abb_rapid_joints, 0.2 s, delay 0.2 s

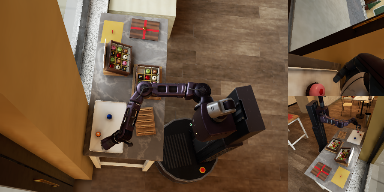R joints 84 21 -98 82 46 -61 39, 623 -34 878, 18 -33 -93, 87 50 -1, 22, tips 13 15 104, 13 63 105, 5 36 62, -9 34 56, -18 33 50. Torso joints 625. Base. Camera 610 319 2683, -14 -32 -94, -98 20 8
MoveAbsJ [84.2,21.2,-98.4,82.3,45.5,-61.1,39.2], vmax, fine, tool0;
g_MoveTo 21.6;
Set_thumb [13.0,15.3,104.4];
Set_index [12.9,62.8,105.1];
Set_middle [5.2,36.2,61.8];
Set_ring [-8.5,34.1,55.5];
Set_little [-18.2,32.9,49.7];
Set_torso [624.6];
Set_base [0.0,0.0,0.0];

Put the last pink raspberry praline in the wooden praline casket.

MoveAbsJ [82.3,21.1,-97.8,81.8,43.3,-60.6,39.5], vmax, fine, tool0;
g_MoveTo 21.1;
Set_thumb [13.6,15.3,104.4];
Set_index [12.9,62.2,105.1];
Set_middle [5.2,36.4,61.5];
Set_ring [-8.5,34.2,55.7];
Set_little [-17.5,33.3,49.7];
Set_torso [627.9];
Set_base [-0.1,-0.1,0.0];
